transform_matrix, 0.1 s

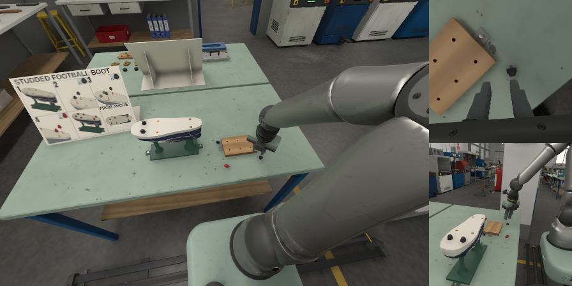R 365 -109 69, 15 -8 -99, -63 -78 -3, 26. Camera 6 138 631, 60 -10 -79, -16 -99 0
matrix: 0.764 -0.628 0.149 0.365 -0.623 -0.778 -0.083 -0.109 0.168 -0.030 -0.985 0.069; gripper: 0.026

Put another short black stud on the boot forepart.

matrix: 0.798 -0.586 0.141 0.361 -0.578 -0.810 -0.099 -0.127 0.173 -0.002 -0.985 0.057
